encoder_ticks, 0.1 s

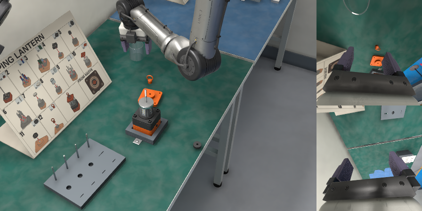R joints 47 16 -37 86 41 -115 38, 576 -150 359, 0 0 -100, 0 100 0, 94. L joints 10 3 -111 107 14 -102 127, -43 -68 130, -8 5 -100, -22 97 7, 74. Torso joints 586. Base. Camera 1008 584 1046, -63 -34 -70, -47 88 -1
2585,2235,1624,3030,2517,738,2484,94,2160,2082,785,3266,2207,892,3489,74,586,0,0,2048

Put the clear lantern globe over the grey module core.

2584,2235,1624,3031,2517,738,2484,94,2076,2043,776,3168,2113,930,3566,74,587,0,0,2048
